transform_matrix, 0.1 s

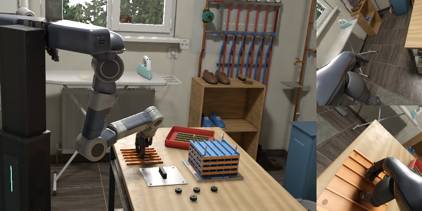R 383 -169 17, 0 -1 -100, 68 74 0, 34, tips 15 20 125, 24 69 125, 6 69 125, -10 40 66, -21 39 60. L 335 359 363, 0 0 -100, -100 0 0, 96, tips 15 12 123, 21 -106 124, 4 -106 125, -13 -107 122, -28 -104 102. Base. Camera -1060 -1127 746, 82 50 -28, 54 -84 6
right matrix: -0.738 0.675 0.000 0.383 0.675 0.738 -0.006 -0.169 -0.004 -0.005 -1.000 0.017; gripper: 0.034; thumb: 0.015 0.020 0.125; index: 0.024 0.069 0.125; middle: 0.006 0.069 0.125; ring: -0.010 0.040 0.066; little: -0.021 0.039 0.060
left matrix: 0.001 -1.000 -0.002 0.335 -1.000 -0.001 -0.003 0.359 0.003 0.002 -1.000 0.363; gripper: 0.096; thumb: 0.015 0.012 0.123; index: 0.021 -0.106 0.124; middle: 0.004 -0.106 0.125; ring: -0.013 -0.107 0.122; little: -0.028 -0.104 0.102
base: 0.000 0.000 0.000

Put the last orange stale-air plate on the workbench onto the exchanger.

right matrix: -0.738 0.675 0.002 0.383 0.675 0.738 -0.002 -0.169 -0.003 0.000 -1.000 0.014; gripper: 0.017; thumb: 0.015 0.027 0.125; index: 0.024 0.070 0.126; middle: 0.006 0.070 0.125; ring: -0.010 0.041 0.065
left matrix: 0.001 -1.000 -0.002 0.336 -1.000 -0.001 -0.003 0.359 0.003 0.002 -1.000 0.363
